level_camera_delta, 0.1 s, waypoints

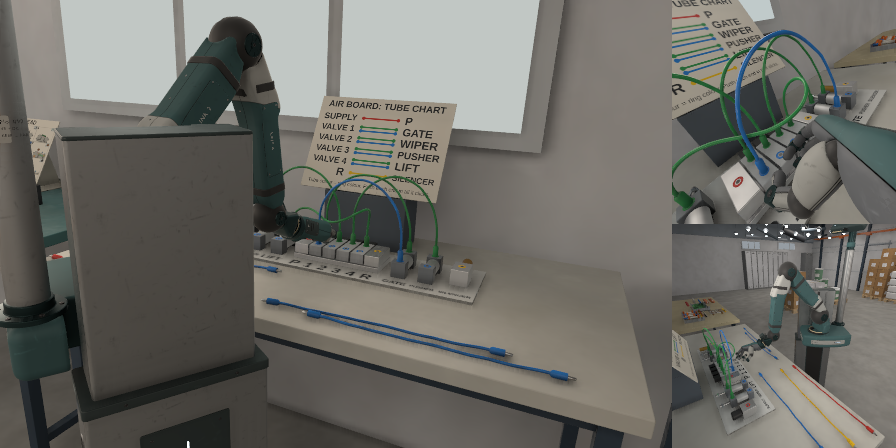R -43 417 1255, -10 54 84, 99 8 7, 10, tips 18 29 107, 18 65 108, 6 44 73. Base. Camera 502, 1 29 96, 100 -4 0

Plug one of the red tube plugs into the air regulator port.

R490493482492501506501t500499500i500500500m500500500 B500500500
